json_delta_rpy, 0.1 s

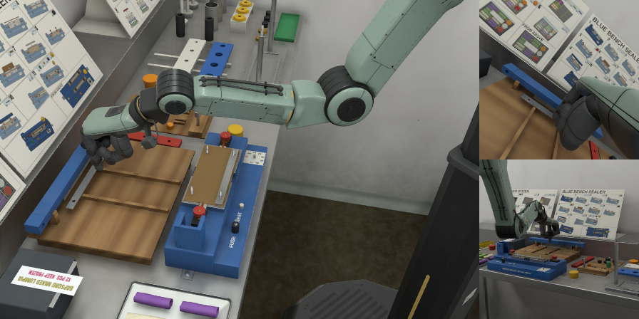R 457 573 99, 16 13 -98, 75 62 21, 0, tips 27 53 97, 23 58 149, 8 53 90, -13 48 80. Base. Camera -379 912 855, 57 -50 -65, -63 -77 4

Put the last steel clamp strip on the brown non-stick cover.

{"arm": {"position": {"x": 5.1, "y": 6.0, "z": -0.4}, "rotation": {"roll": 0.2, "pitch": -0.3, "yaw": 0.0}}}
